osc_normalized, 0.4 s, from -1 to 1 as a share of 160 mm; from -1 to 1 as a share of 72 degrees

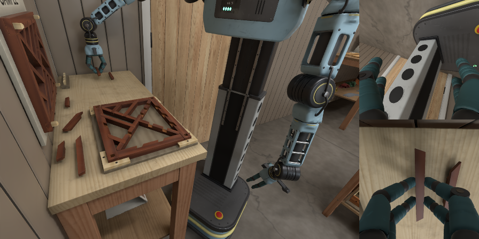R 251 -696 916, 0 0 -100, -92 39 0, 9, tips 19 -11 131, 19 14 131, -19 14 130, -19 -11 131. L 26 232 562, -51 -32 -80, 84 -37 -39, 112, tips 19 66 131, 19 -66 131, -19 -66 131, -19 66 131. Base. Camera 760 237 1220, -70 -49 -52, -60 80 6

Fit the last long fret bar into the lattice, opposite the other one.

[0.020, 0.053, 0.039, 0.000, 0.000, 0.000, 1.00, 0.000, 0.000, 0.000, 0.000, 0.000, 0.000, 0.000, 0.000, 0.000, 0.000, 0.000, 0.000, 0.000, 0.000, 0.000, 0.000, 0.000, 0.000, -1.00, 0.000, 0.000, 0.000, 0.000, 0.000, 0.000, 0.000, 0.000, 0.000, 0.000, 0.000, 0.000, 0.000, 0.000, 0.000]
